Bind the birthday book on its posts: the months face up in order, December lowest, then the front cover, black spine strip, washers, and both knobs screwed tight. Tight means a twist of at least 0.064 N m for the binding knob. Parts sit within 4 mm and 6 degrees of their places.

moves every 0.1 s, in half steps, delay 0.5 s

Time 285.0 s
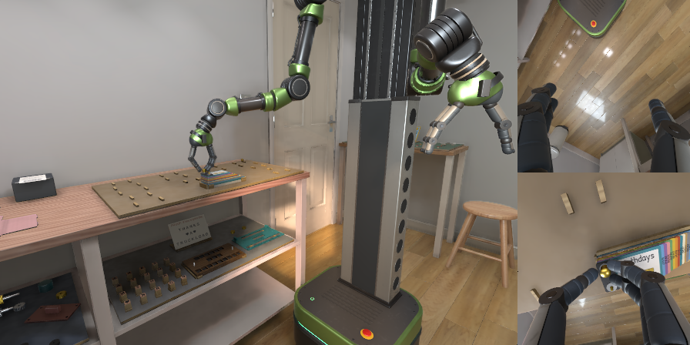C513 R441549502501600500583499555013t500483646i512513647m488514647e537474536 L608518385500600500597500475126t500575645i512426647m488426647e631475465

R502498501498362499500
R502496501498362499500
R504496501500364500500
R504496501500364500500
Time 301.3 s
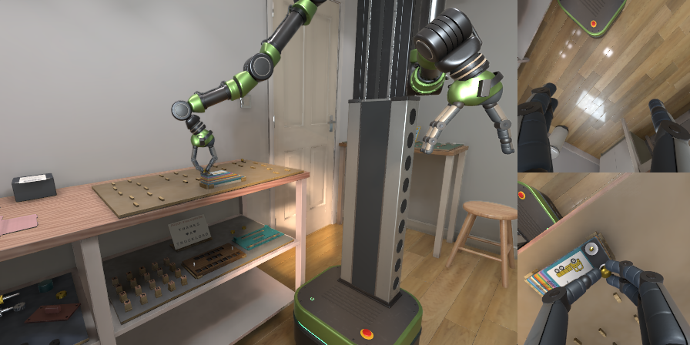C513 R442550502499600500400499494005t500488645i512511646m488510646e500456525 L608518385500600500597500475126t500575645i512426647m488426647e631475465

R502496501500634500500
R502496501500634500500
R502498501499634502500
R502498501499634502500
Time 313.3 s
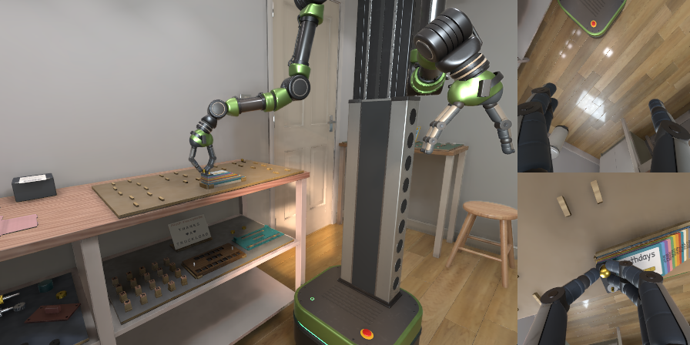C513 R441550502500600500590500544009t500486645i512512647m488512647e537474535 L608518385500600500597500475126t500575645i512426647m488426647e631475465

R503492497500452500500
R504494500500424500500
R504496501499400502500
R502498501497382501500
R502498501497372501500
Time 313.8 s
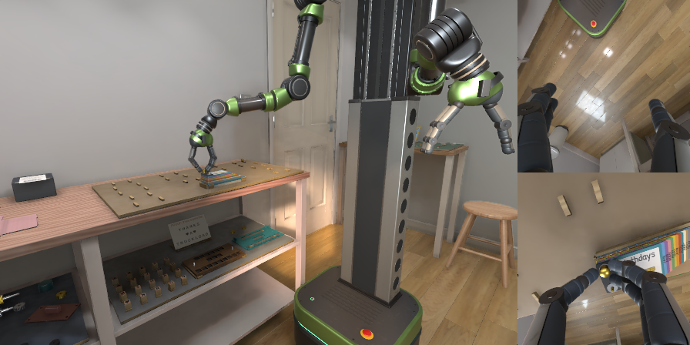C513 R442550502500600500589500546014t500484645i512515647m488515647e537474535 L608518385500600500597500475126t500575645i512426647m488426647e631475465

R502498501498366499500
R504496501498364499500
R503496503498364499500
R503498503498372499500
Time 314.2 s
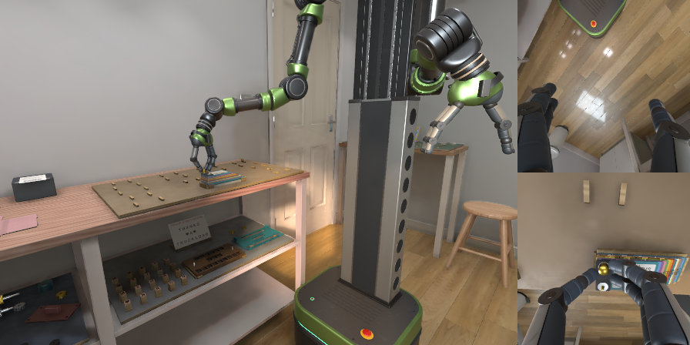C513 R442549502500600501551499586015t500483645i512515647m488515647e533473536 L608518385500600500597500475126t500575645i512426647m488426647e631475465

R503502503500398500500
R504504501500428500500
R504502501501460498500
hold
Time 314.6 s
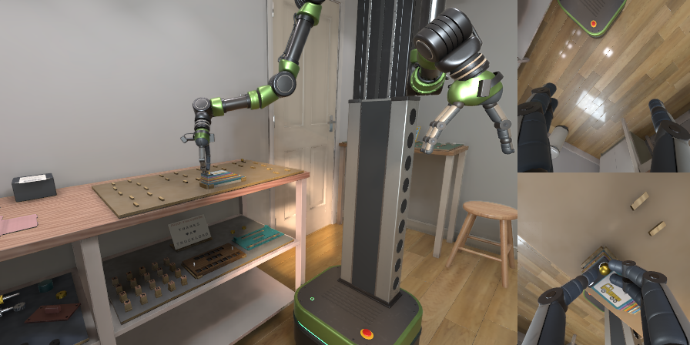C513 R443549502500600500474500596015t500483645i512515647m488515647e520468534 L607518385500600500597500475126t500575645i512426647m488426647e631475465

hold
Rt500505500i500495500m500495500
hold
Rt500505500i500499500m500495500
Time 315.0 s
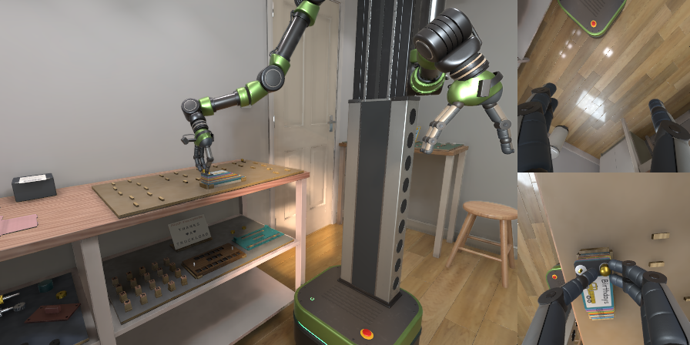C513 R443550502500600500430500572015t500483645i512515647m488515647e510464532 L607518385500600500597500475126t500575645i512426647m488426647e631475465

Rt500501500i500501499m500495500
Rm500495500
Rm500494500
Rt500509497i500493498m500495498
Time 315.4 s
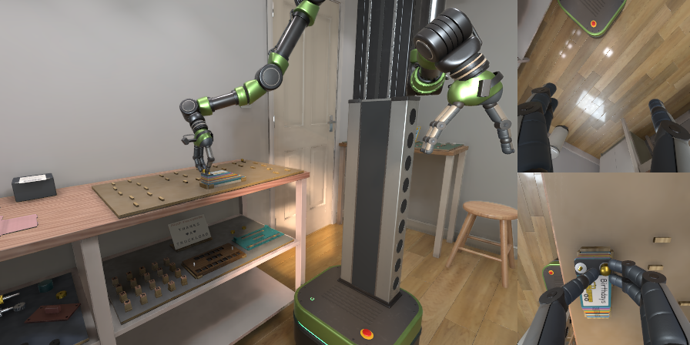C513 R443550502500600500429500570009t500486646i512514647m488512647e509463531 L608518385500600500597500475126t500575645i512426647m488426647e631475465

Rt500518491i500485495m500489494
Rt500524487i500480492m500484491
Ri500479491m500488493
R502500501499504502500t500518490i500478490m500491495
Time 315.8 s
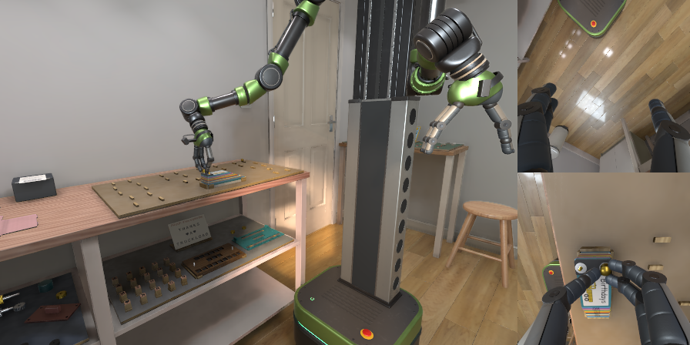C513 R443550502500600500429500570008t500487646i512515647m488508647e509463531 L608518385500600500597500475126t500575645i512426647m488426647e631475465

R501502503500514500500t500518490i500476488m500490494
R501504503500526500500t500515492i500485493m500493496
R501504503500544500500t500511495i500488495m500496498
R501504503500558500500t500507497i500491497m500499500
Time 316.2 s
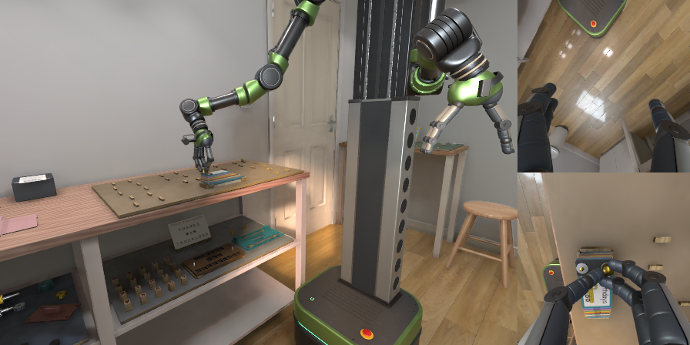C513 R443550502500600500429500570000t500493643i512515647m488499643e509463531 L608518385500600500597500475126t500575645i512426647m488426647e631475465

R501504503500568500500t500503499i500494498m500502501
R504504501500570500500t500500501i500498499m500504502
R504506501500572500500
R502506501500572500500
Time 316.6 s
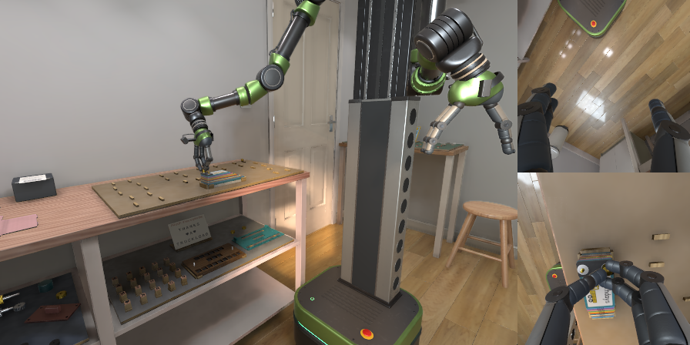C513 R443549502500600500439500579000t500495642i512511646m488499643e512465532 L608519385500600500597500475126t500575645i512426647m488426647e631475465

R501506503500572500500t500500501i500498500m500503502
R501506503500572500500
R503506503500572500500
R504506501498572499500m500503501
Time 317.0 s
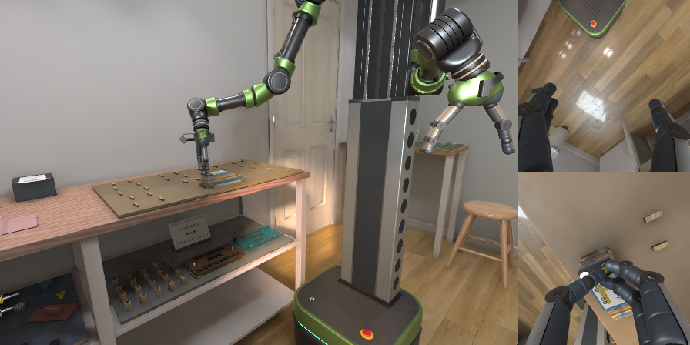C513 R442549501499600500475500597000t500494643i512511645m488501643e519468534 L608519385500600500597500475126t500575645i512426647m488426647e631475465

R502506501498572499500
R504508501500570500500
R504506501500570500500
R504506501500572500500
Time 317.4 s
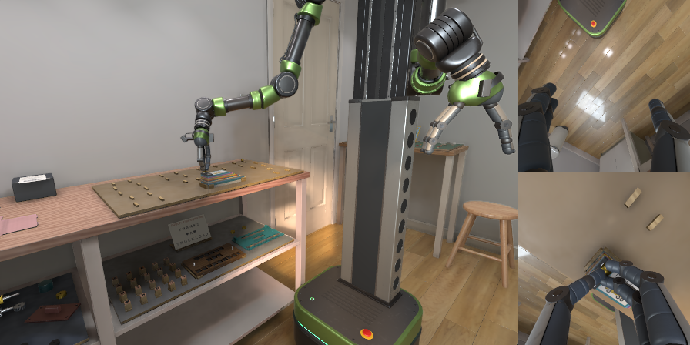C513 R442549501500600500512500599000t500493644i512511646m488501644e525471535 L608519385500600500597500475126t500575645i512426647m488426647e631475465

R504506501500572500500
R504506501500570500500
R504506501500558500500
R504506501498546499500
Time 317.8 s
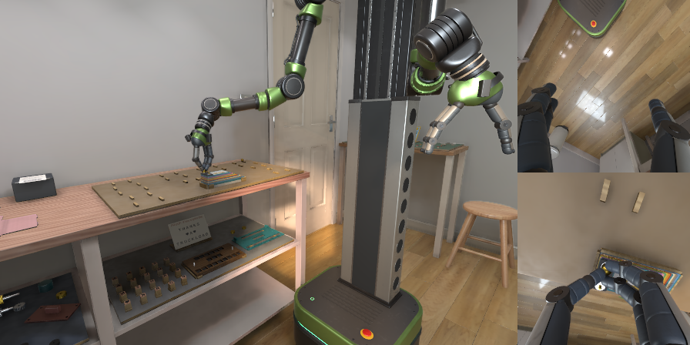C513 R441549501500600500556500583000t500493644i512510646m488502644e533473536 L608518385500600500597500475126t500575645i512426647m488426647e631475465

R504506500498528499500
hold
hold
hold
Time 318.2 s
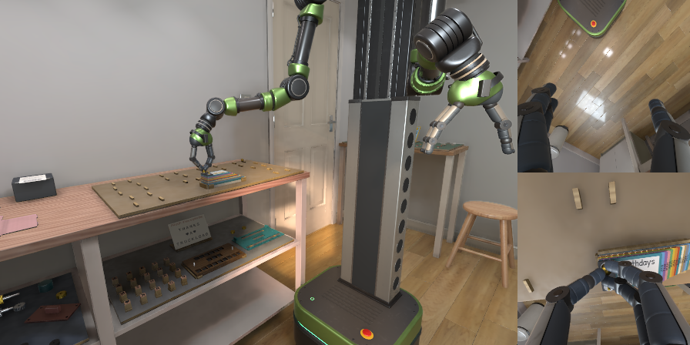C513 R441549502499600501584500555000t500493644i512510646m488504644e537474536 L608518385500600500597500475126t500575645i512426647m488426647e631475465

hold
Rt500501499
R507506498
R507504498495496496500
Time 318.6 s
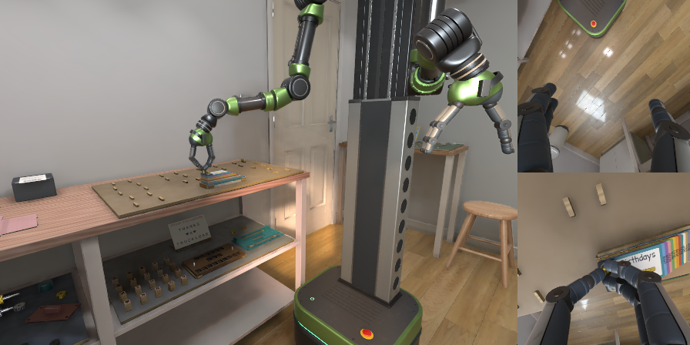C513 R441549502498600502588501547000t500493644i512509646m488504644e537474535 L608518385500600500597500475126t500575645i512426647m488426647e631475465

R507504498495486496500i500499499m500499501
R507504498495476496500t500502500
R507504498496474499500
R507504498496482499500
Rt500501500i500499499
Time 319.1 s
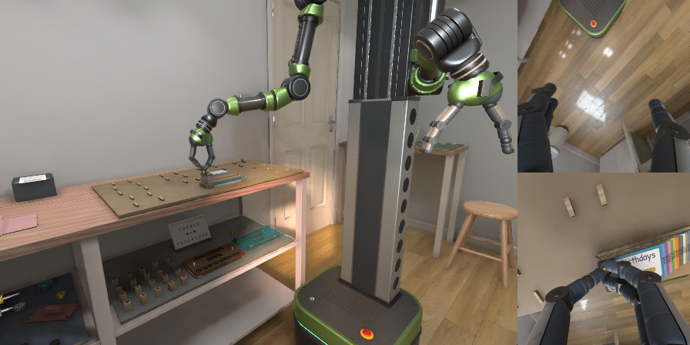C513 R441549502498600502588500548000t500493643i512509646m488504644e537474535 L608518385500600500597500475126t500575645i512426647m488426647e630475465

R506504500497494497500t500498500i500500499m500503501
R506504500499494497500t500494501i500503500m500508502
R506502500499494497500t500491502i500505501m500512503
Rt500491502i500506501m500513503
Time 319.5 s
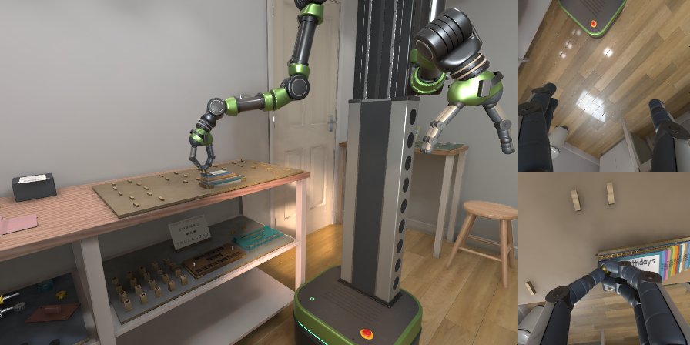C513 R441549502499600501580500560000t500493644i512510646m488503644e537474536 L608518385500600500597500475126t500575645i512426647m488426647e631475465

R506502502m500515504
Rt500498500i500506502m500517504
Rm500518504
Ri500505502m500519505
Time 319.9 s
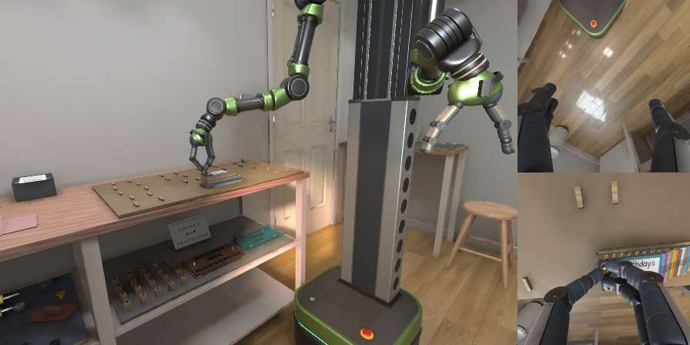C513 R441549501499600500577500564000t500490644i512511645m488503644e536474536 L608518385500600500597500475126t500575645i512426647m488426647e631475465

Ri500504502m500512503
Ri500499500m500498500
Ri500498499m500493499
hold
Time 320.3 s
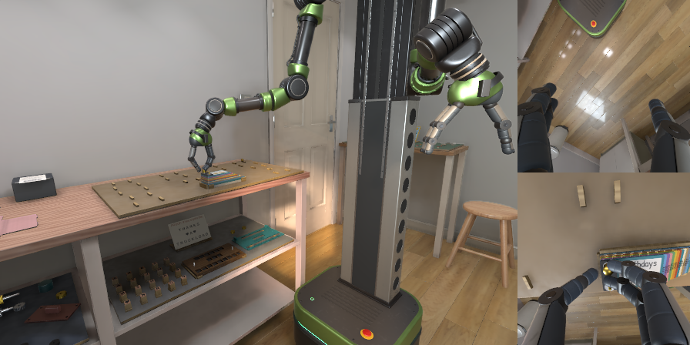C513 R441549501500600500576500564013t500483646i512515646m488512645e536474536 L607518385500600500597500475126t500575645i512426647m488426647e631475465

Rm500496499
hold
R502498501
hold
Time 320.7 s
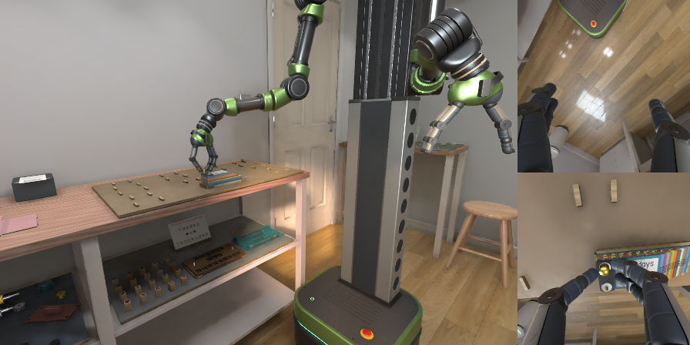C513 R442550502500600500577500564019t500483645i512517648m488521648e536474536 L608518385500600500597500475126t500575645i512426647m488426647e631475465

hold
hold
R500496500
R500492500
R502488501
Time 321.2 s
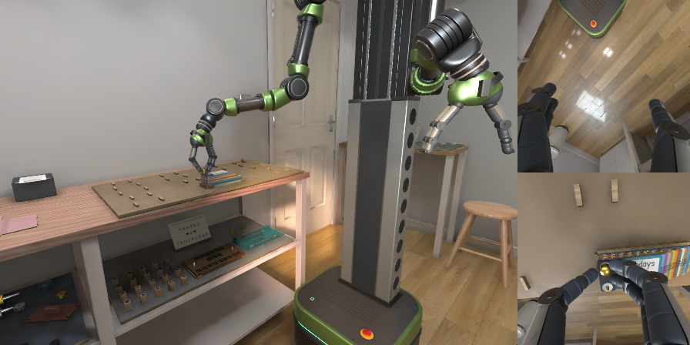C513 R442550501500600500577500564015t500483645i512516647m488516647e536474536 L608518385500600500597500475126t500575645i512426647m488426647e631475465

R502488501
R503490503
R501494503
hold
hold
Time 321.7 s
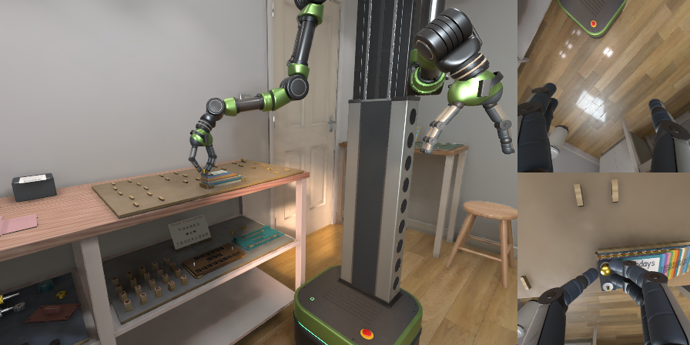C513 R441549501500600500577500564015t500483645i512516647m488516647e536474536 L608518385500600500597500475126t500575645i512426647m488426647e631475465

R501486503t500496500i500504500m500504500
R502474505500492500500
R502476505500460500500t500496500
R502486505500424500500
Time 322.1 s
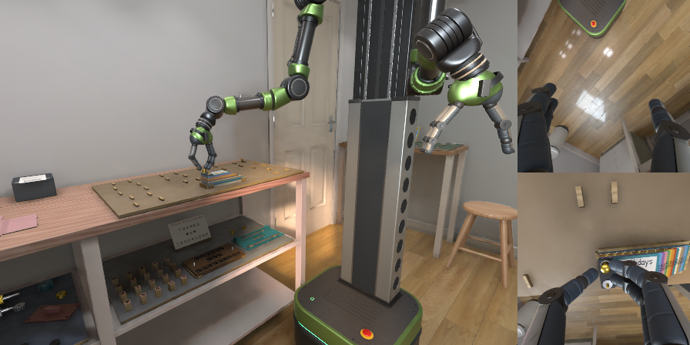C513 R442548501500600500577500564015t500483645i512516647m488516647e536474536 L608518385500600500597500475126t500575645i512426647m488426647e631475465

R501494503500398500500
R500496500499390502500
R500498500497386501500
R500498500498386499500
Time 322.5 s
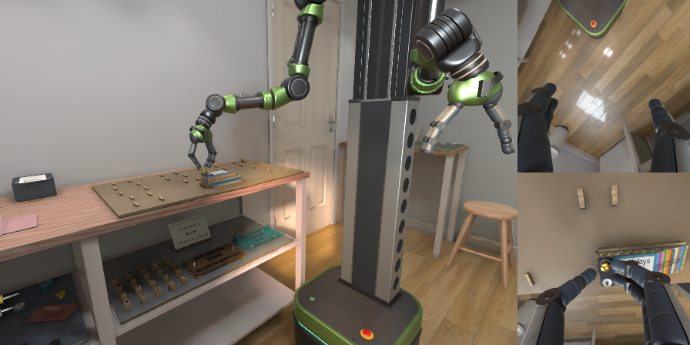C513 R442545502500600500572500569022t500480646i512519647m488519647e536474536 L608518385500600500597500475126t500575645i512426647m488426647e631475465

R500498500498386499500
R500498500500386500500
R502498501500388500500
R504496506500392500500
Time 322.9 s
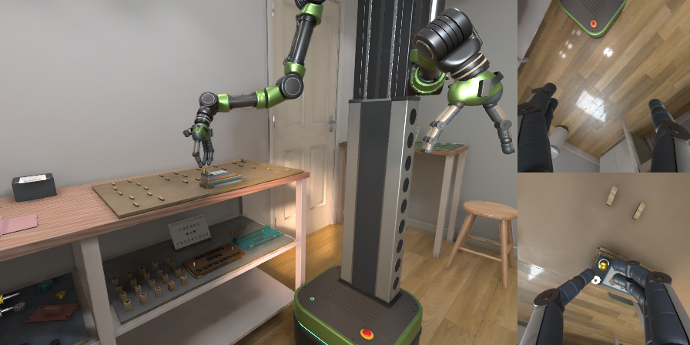C513 R442544502500600501517499598024t500479646i512520647m488520647e528472536 L608518385500600500597500475126t500575645i512426647m488426647e631475465

R509496536501410498500
R516496573501432498500
R518498606499448502500
R513500619500456506500
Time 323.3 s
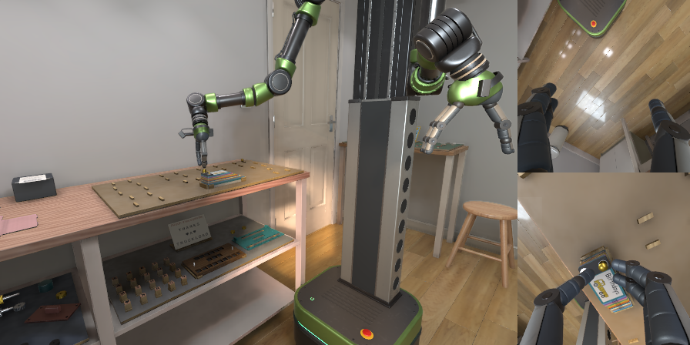C513 R441545502499600500451499587024t500479646i512520647m488520647e516467534 L607518385500600500597500475126t500575645i512426647m488426647e631475465

R504504622502458512500
R492506619504458517500
R488508618507458520500
R493508616508456518500
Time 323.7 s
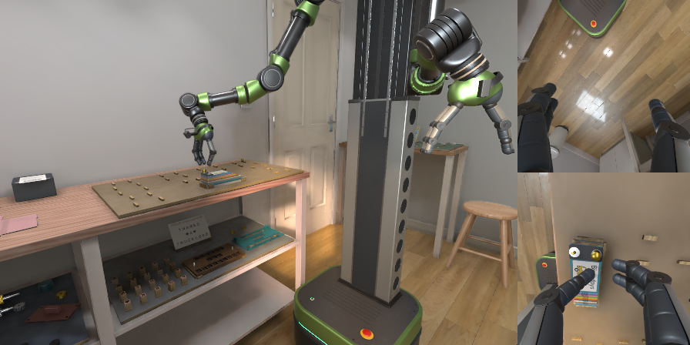C513 R443544510500600500419500559024t500479646i512520647m488520647e511464533 L607519385500600500597500475126t500575645i512426647m488426647e631475465

R500504614510456513500
R509500613510454508500
R518500612509454504500
R527498612509454499500
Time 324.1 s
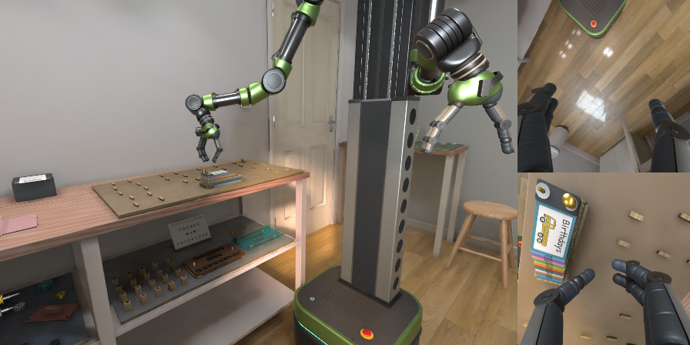C513 R443545533491600499406491533024t500479646i512520647m488520647e515467541 L608518386500600500597500475126t500575645i512426647m488426647e631475465

R535496613509454493500
R544494612509456488500
R555492612507456483500
R561490612504458480500
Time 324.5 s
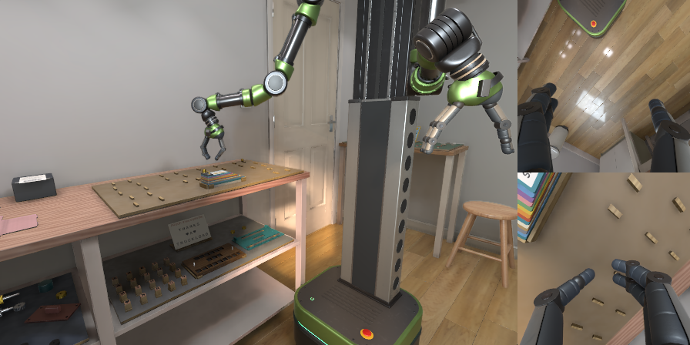C513 R443546551485599501402485509024t500479646i512520647m488520647e518468544 L607518385500600500597500475126t500575645i512426647m488426647e631475465

R560490614501458481500
R553492616501458486500
R544494618501456492500
R534496621501454496500
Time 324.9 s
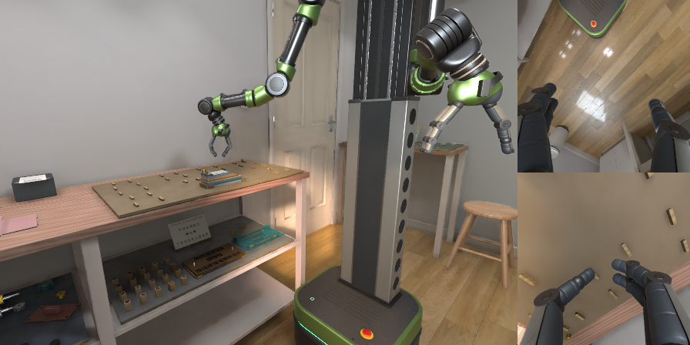C513 R449546570489599501402489482024t500479646i512520647m488520647e520469548 L607518385500600500597500475126t500575645i512426647m488426647e631475465

R529498623501452498500
R526498624502452501500
R526498624502452501500
R526498624502452501500
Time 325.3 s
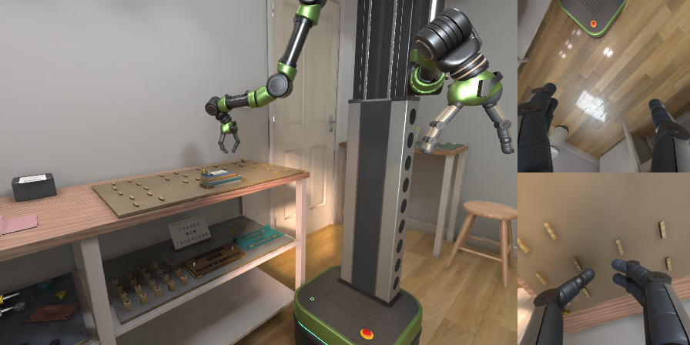C513 R460544593499600500411499454024t500479646i512520647m488520647e523469554 L607518385500600500597500475126t500575645i512426647m488426647e631475465

R526502624502452501500
R525508622501452503500
R523530606501454503500
R518552585501456503500
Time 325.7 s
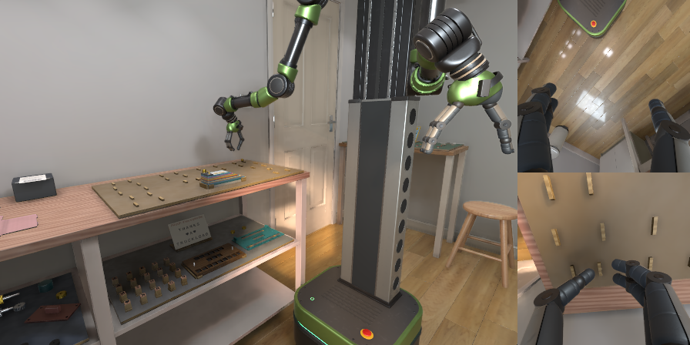C513 R465544614500600499427500431024t500479646i512520647m488520647e525469559 L607518385500600500597500475126t500575645i512426647m488426647e630475465

R511564554501464503500
R504560527503474503500
R499542508503486503500
R500524500
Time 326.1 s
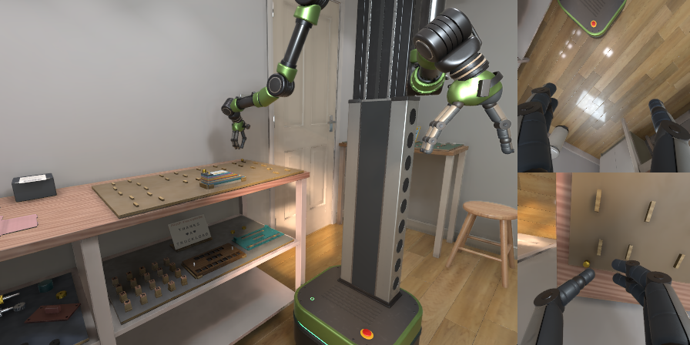C513 R470546635501600499450499414024t500479646i512520647m488520647e525467567 L607518385500600500597500475126t500575645i512426647m488426647e630475465

hold
hold
R503500499500500500500
hold
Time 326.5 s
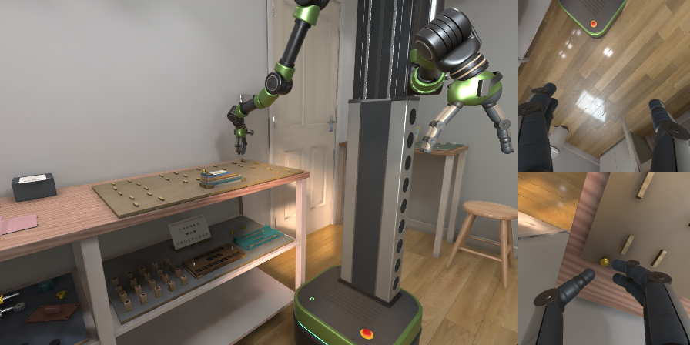C513 R471556642500600500466500406024t500479646i512520647m488520647e523464572 L607518386500600500597500475126t500575645i512426647m488426647e630475465

hold
hold
hold
hold
hold
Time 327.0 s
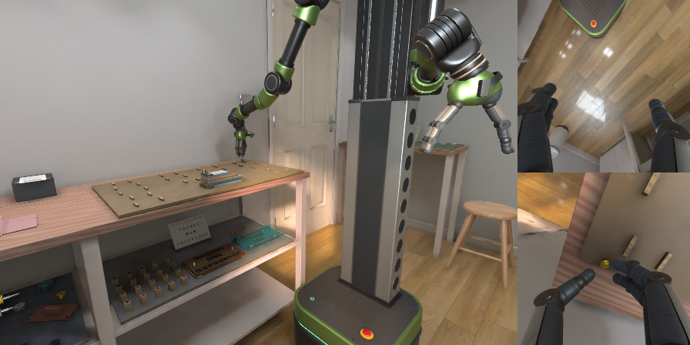C513 R471558642500600500466500406024t500479646i512520647m488520647e522464572 L607518385500600500597500475126t500575645i512426647m488426647e630475465

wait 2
R502512501
R504524501
R502530501
R503528499
R502520501
R503514499
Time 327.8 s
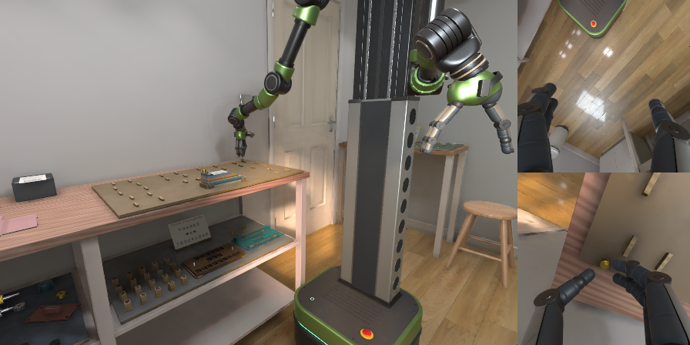C513 R471558642500600500466500406024t500479646i512520647m488520647e522464572 L607518386500600500597500475126t500575645i512426647m488426647e630475465

R503506499
hold
hold
Rt500504500i500496500m500495500
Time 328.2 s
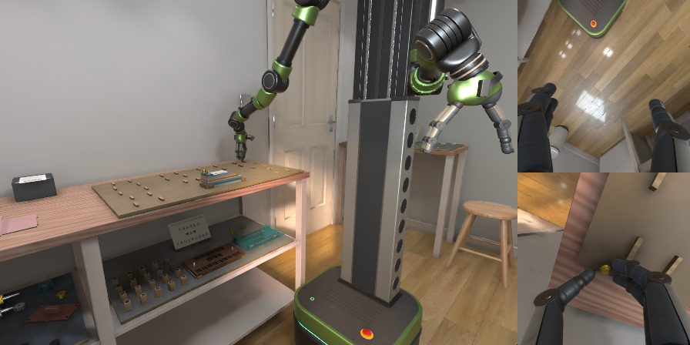C513 R471563642500600500466500406024t500479646i512520647m488520647e519461575 L607518386500600500597500475126t500575645i512426647m488426647e630475465

Rt500505500i500495500m500494500
Rt500505500i500495500
Rt500505500i500495500m500494500
Rt500505500i500495500m500494500
Rt500505500i500495500m500494500
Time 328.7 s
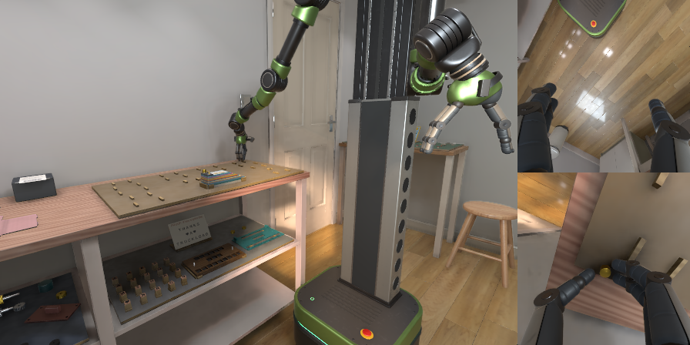C513 R471564642500600500466500406024t500479646i512520647m488520647e518461576 L607518386500600500597500475126t500575645i512426647m488426647e630475465

Rt500503500i500495500m500494500
Rt500503499i500498499m500498499
Rt500506497i500496498m500496497
Rt500509496i500494497m500494497
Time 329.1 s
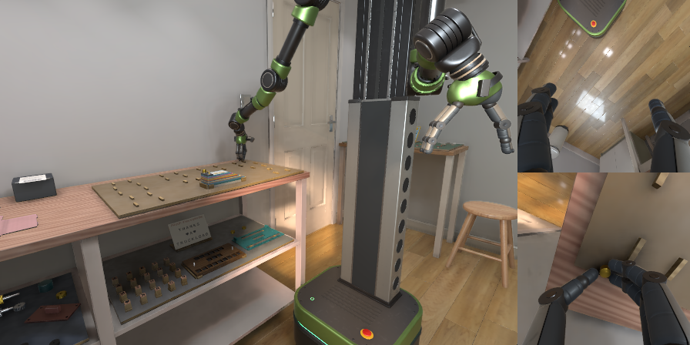C513 R471564642500600500466500406013t500484646i512514647m488514647e518461576 L607518386500600500597500475126t500575645i512426647m488426647e630475465

R502498501t500509496m500493497
R502494501
R502488501
R503480499t500507497i500493497
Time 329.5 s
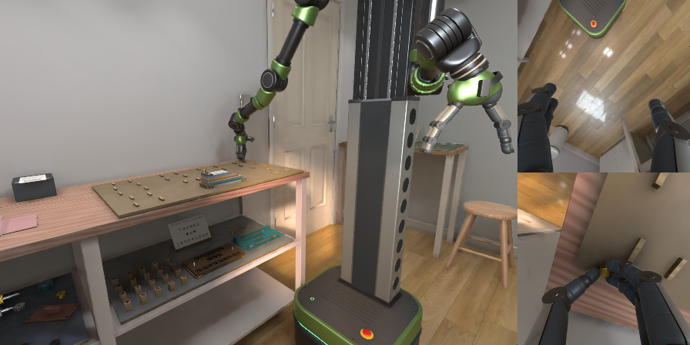C513 R471564642500600500466500406007t500486646i512512647m488510647e518461576 L607518385500600500597500475126t500575645i512426647m488426647e630475465

R503476499
R503474499
R503476499
R503482499
